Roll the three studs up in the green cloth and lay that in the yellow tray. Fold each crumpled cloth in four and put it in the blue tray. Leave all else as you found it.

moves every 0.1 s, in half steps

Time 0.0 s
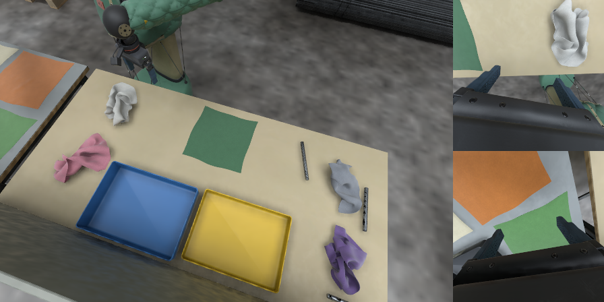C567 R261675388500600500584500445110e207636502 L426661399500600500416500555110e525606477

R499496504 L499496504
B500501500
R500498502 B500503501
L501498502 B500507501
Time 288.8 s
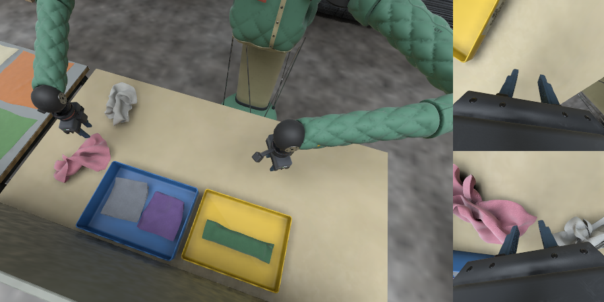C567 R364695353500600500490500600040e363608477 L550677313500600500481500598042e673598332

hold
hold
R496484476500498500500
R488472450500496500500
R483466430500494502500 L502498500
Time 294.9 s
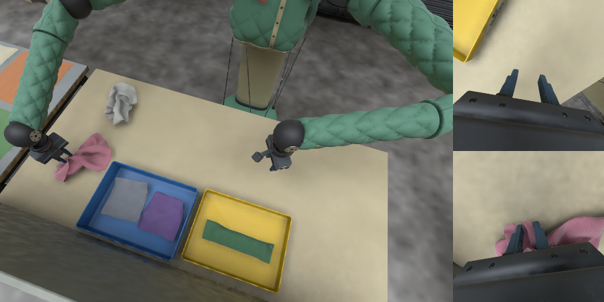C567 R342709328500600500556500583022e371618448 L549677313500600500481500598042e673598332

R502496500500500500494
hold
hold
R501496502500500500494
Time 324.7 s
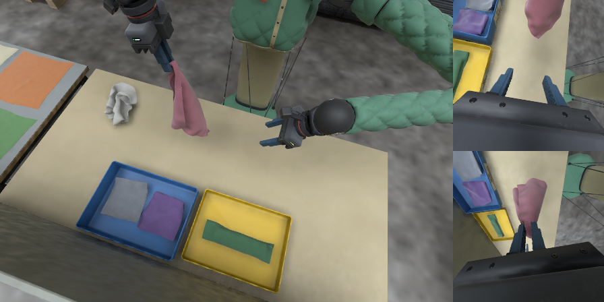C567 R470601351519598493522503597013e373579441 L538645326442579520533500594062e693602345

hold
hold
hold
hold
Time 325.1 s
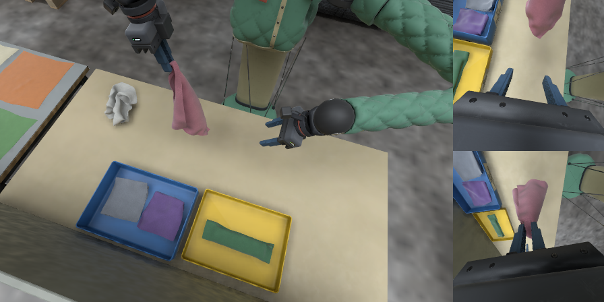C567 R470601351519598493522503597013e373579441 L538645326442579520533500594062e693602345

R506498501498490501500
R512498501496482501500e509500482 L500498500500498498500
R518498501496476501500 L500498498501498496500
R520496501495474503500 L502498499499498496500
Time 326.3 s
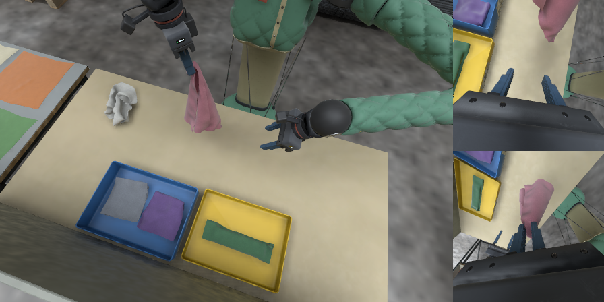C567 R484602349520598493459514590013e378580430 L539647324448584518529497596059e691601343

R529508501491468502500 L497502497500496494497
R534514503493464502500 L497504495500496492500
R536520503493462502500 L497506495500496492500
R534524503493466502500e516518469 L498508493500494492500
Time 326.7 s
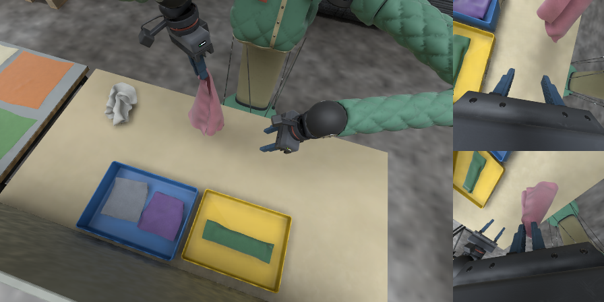C567 R490605349519598493439518577013e381582424 L538648322452586516526496597056e688600341

R532530504494470500500e515520473 L496506493501494490500
R525532506494474500500e509522482 L495506495499494489500
R513536507496482501500 L496508493499494489500
R504538509498490500500 L494508492499492487496
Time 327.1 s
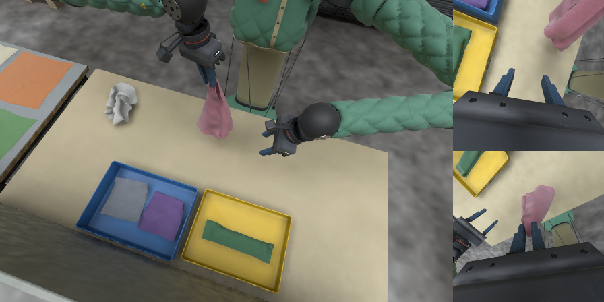C567 R495613349519598493425519563013e382586421 L538651320458590514521494598056e684598338

R495546511498494500500 L492508492499492487500e466488479
R487554511 L492510492499492487495
R482558512500498500500 L492512492499492487500
R480562514500498500500 L490510491499490487500
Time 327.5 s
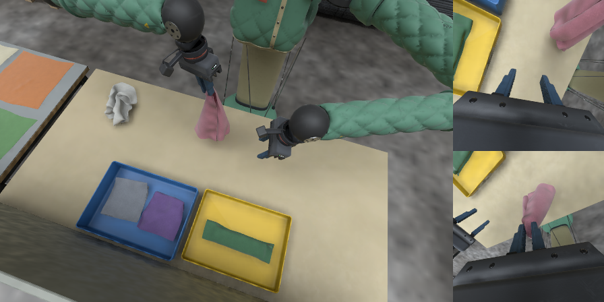C567 R493626351520598493423520560013e380593424 L536654317467594511513493599051e679596335

R480558514 L490508491499492487500
R478552513e486528523 L493510494499494489500
R476550514 L493510496498494491497
R473548516 L493506496498494491500
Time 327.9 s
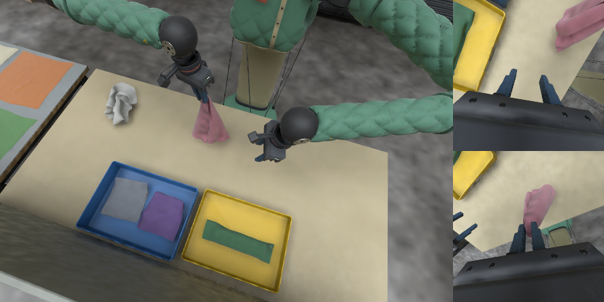C567 R488639354520598493423520560013e377599430 L534656315474596509507493599048e674595332

R471546515498500500500 L493504496498494491500
R467546516499500498500 L490506498500496494500
R463544515 L492508498500496494500
R461546517 L492508498498496493500
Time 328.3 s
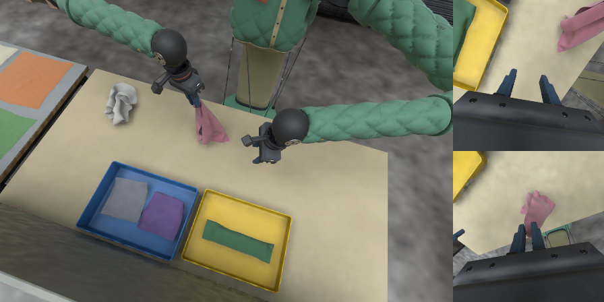C567 R480649357521597493423521560013e372605440 L532658314479597507504493600048e669594330

R463542517499500498500 L492506498498496493500
R460542519e484516546 L492504498500494494500
R460540519499500498500 L492504498500494494500
R461540517 L492506498497496495497
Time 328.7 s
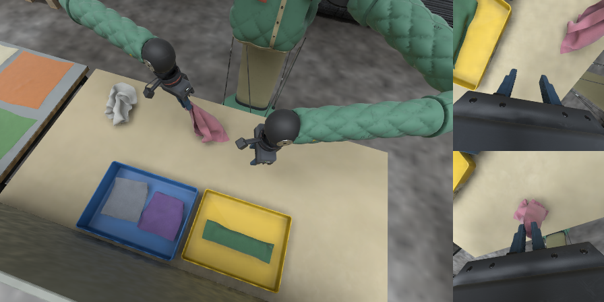C567 R471659360523597492423523560013e369608451 L530660314483598506499494600048e665593328

R461540515 L494506499499496496500
R461540515500500500500 L494506499500496494500
R463538515499500498500 L492506498500494494500
R458538518 L492506498499494496500
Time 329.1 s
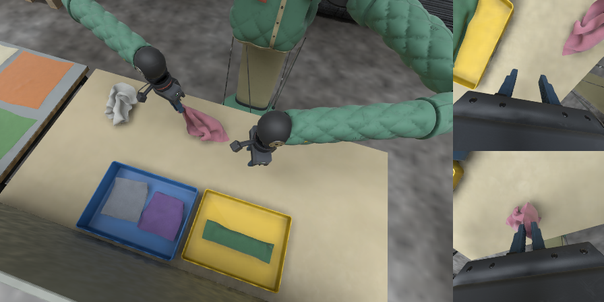C567 R463668364524597491424524560013e366611461 L528662313487599505495494600045e660593327

R458538518 L492504498497496495500
R458536518 L494504499497496495500
R456536518500500500500 L494504499499494496500
R459534516499500498500 L494506499499494496500e471496491
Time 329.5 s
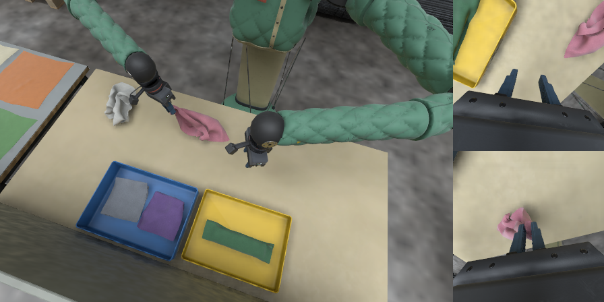C567 R453677367525596491424525560013e364613472 L526664312490599503492496600045e657593325

R457532516e496502534 L492506498499496496500
R454532517e497496530 L492506498499496496497
R454530519 L492504498499496496497
R454530519499500498500 L492508500499496496500
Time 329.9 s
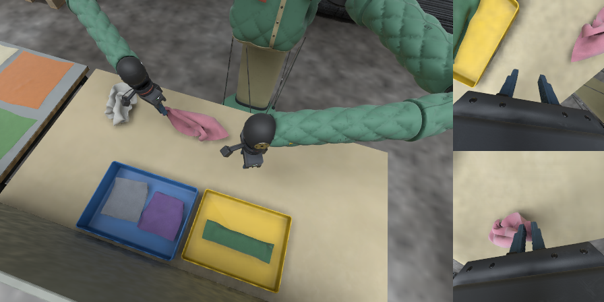C567 R444683370525596491424526560013e363612482 L524665312494600502489497599042e652591324

R450528518 L487508501499496498500
R443528521 L487510501499494496500
R443528523500500498500 L487510501497494495500
R439528522499500498500 L485510500497496495500
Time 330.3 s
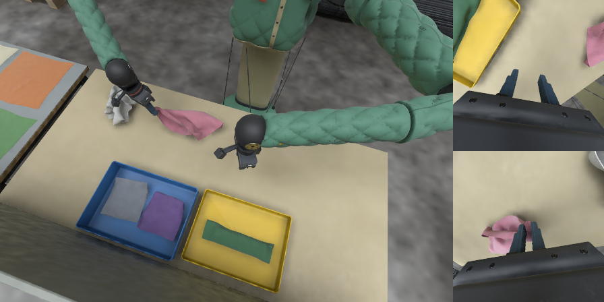C567 R430691375528596490425528559013e363612492 L520668311497600501484499599042e647591322

R443524521 L487510501499496496500
R449522520 L487508501499496496500
R461516517500500498500 L489506501499496498500
R470512513 L494504500
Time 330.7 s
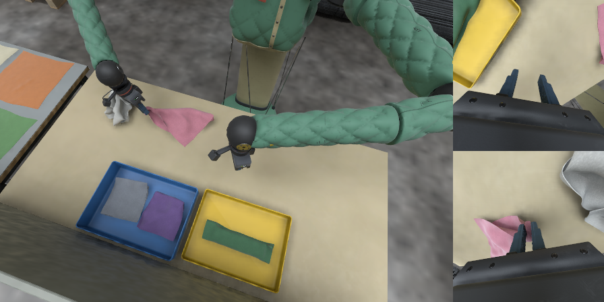C567 R419696379529595490425530559013e363611500 L517670311500600500481500598042e642592321

R484504506
L502498500
hold
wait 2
R501498502
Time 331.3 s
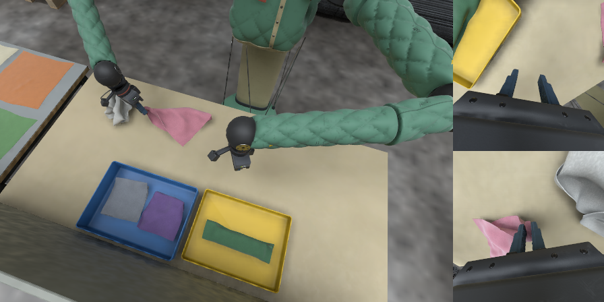C567 R418697379529595490425529559013e363611501 L517671311500600500482500598042e642592321

L492502508
L472510520500502500500
L451516531500504500500
L439520538498504500500
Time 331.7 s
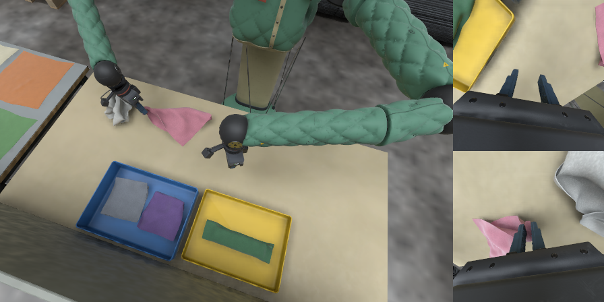C567 R418697380529595490425529559013e363611501 L511673315500600500483500599042e635594320

L430526546500506500500e419520488
L428528548500506500500e412522490
L426528549500506500500e407522493
L428530550500506500500
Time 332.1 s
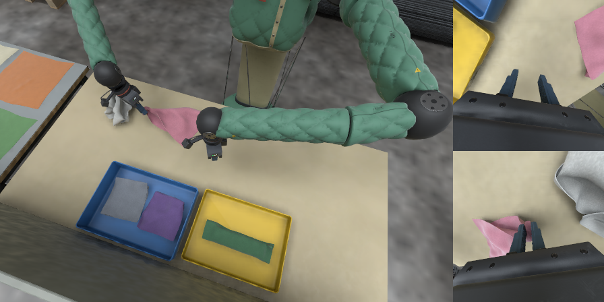C567 R418697379529595490425529559013e363611501 L495680325501600500487500599042e618597318

L430530550500506502500
L434534549500504502500
R504496501 L435536552500504500500e416534506
L432540555500504500500e407534509
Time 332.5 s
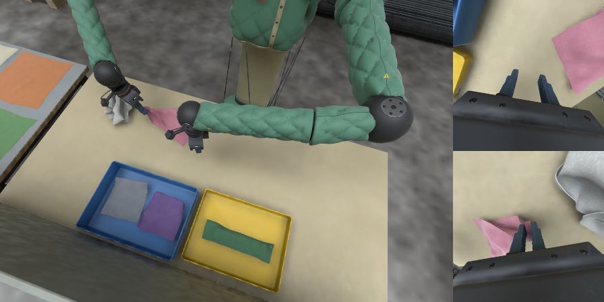C567 R418697379529595490425529559013e363611501 L479687336501600500491500600042e601603318

L432544555500504502500e410534512
L436544556500504502500
L446536548500504502500
L459530539500504502500
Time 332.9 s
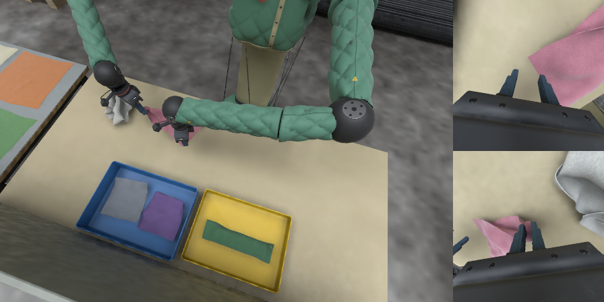C567 R418697379529595490425529559013e363611501 L465697347500600500494500600042e585609321

L473520526
L491506512
hold
hold
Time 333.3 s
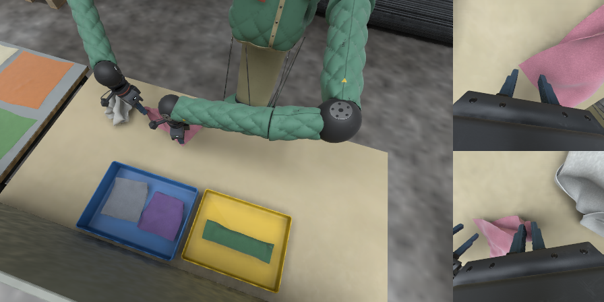C567 R418697379529595490425529559013e363611501 L462700350500600500495500600042e581612322

L501496502
L500502502
L498510501
L498516500500498500500
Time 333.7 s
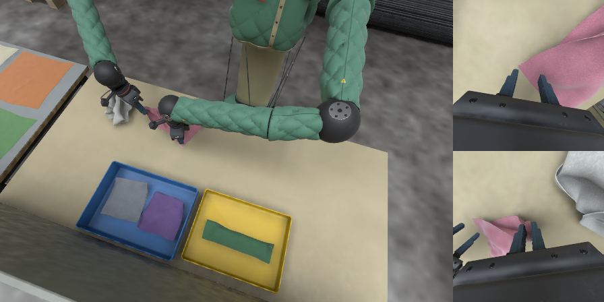C567 R418697379529595490425529559013e363611501 L461701351500600500495500600042e580613322

L498520500
L500520500e482512506
L500518500500498500500e482510506
L500516500e484516506
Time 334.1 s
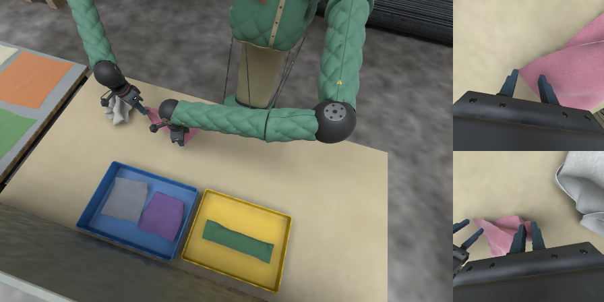C567 R418697379529595490425529559013e363611501 L460706350500600500493500600042e579615323

L501516502e490522506
L501514502
L502510500
L502506500
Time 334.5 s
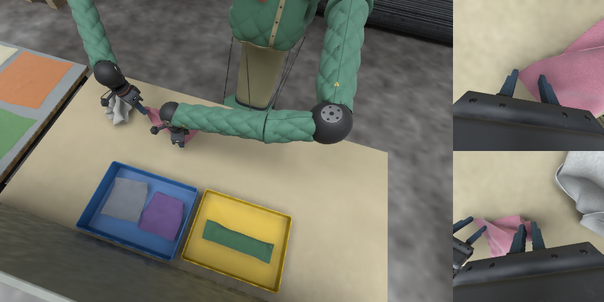C567 R418697379529595490425529559013e363611501 L460709350500600500493500600042e578617323

L504504501498500500497
L504504501498500500496
L502504500
L502504500500500500503
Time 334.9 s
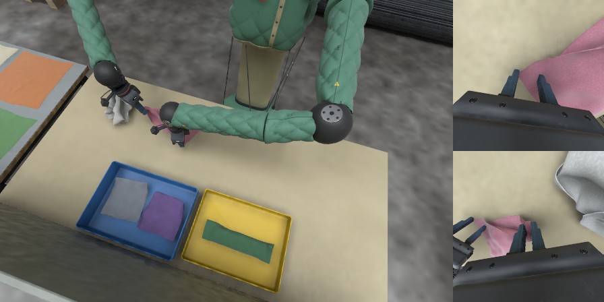C567 R418697379529595490425529559013e363611501 L460709350500600500493500600038e578617323

hold
hold
hold
L501504502498500500495
hold
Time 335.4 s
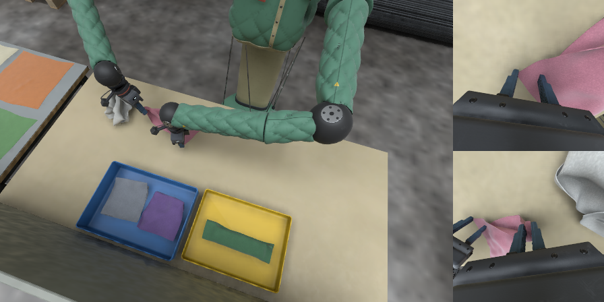C567 R418697379529595490425529559013e363611501 L460709350500600501493499600041e578617324

L503504503
hold
L503504503498500501496
hold
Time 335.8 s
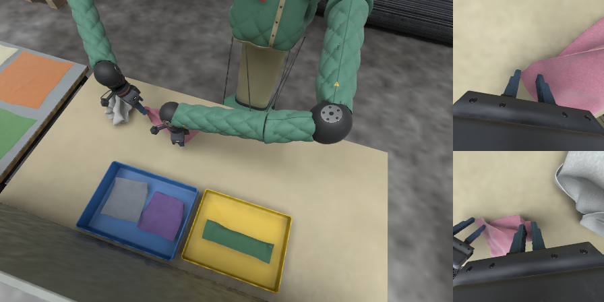C567 R418697379529595490425529559013e363611501 L460709350500600500494500600032e579617323

hold
hold
L503504503498500500495
hold
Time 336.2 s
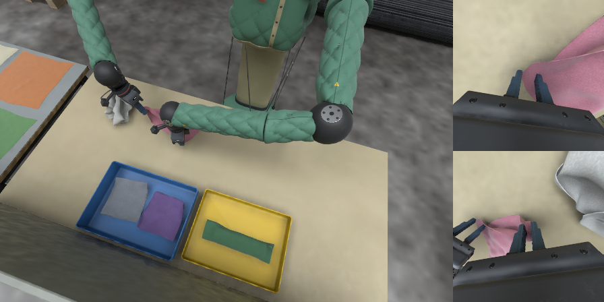C567 R418697379529595490425529559013e363611501 L460709351500600500493500600027e579617323

hold
hold
L503504503500500500495
hold
hold
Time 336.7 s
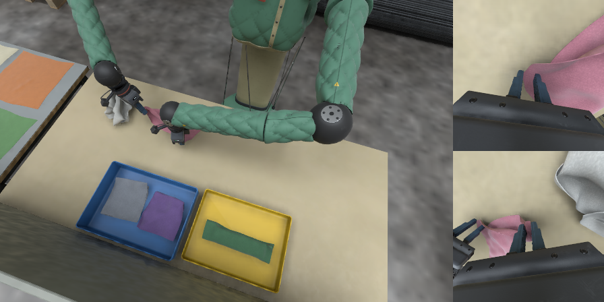C567 R418697379529595490425529559013e363611501 L460709351500600501493499600022e579617323

hold
L503504503498500500496
hold
hold
hold
